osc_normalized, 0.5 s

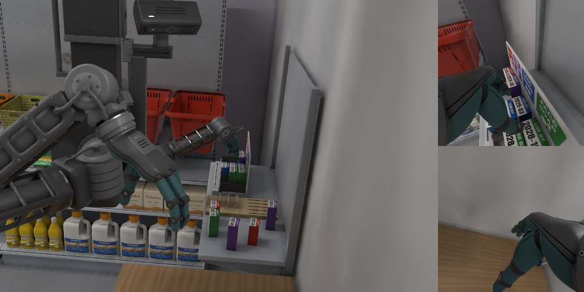R 174 -491 564, 1 0 -100, 87 -49 1, 96, tips 15 -12 123, 21 106 124, 4 106 125, -13 107 122. L 488 667 152, 38 -3 -92, -9 -100 0, 39, tips 15 -10 124, 15 -83 125, 6 -44 74, -10 -41 66. Base. Camera 211 -1143 953, 9 92 -38, 99 -7 7

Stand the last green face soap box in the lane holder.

[0.000, 0.000, 0.000, 0.000, 0.000, 0.000, -1.00, 0.000, 0.000, 0.000, 0.000, 0.000, 0.000, 0.000, 0.000, 0.000, 0.000, 0.000, 0.000, -0.239, -0.706, -0.029, 0.019, 0.131, 0.037, 0.20, 0.000, 0.000, 0.000, 0.000, 0.000, 0.000, 0.000, 0.000, 0.000, 0.000, 0.000, 0.000, 0.000, 0.000, 0.000]
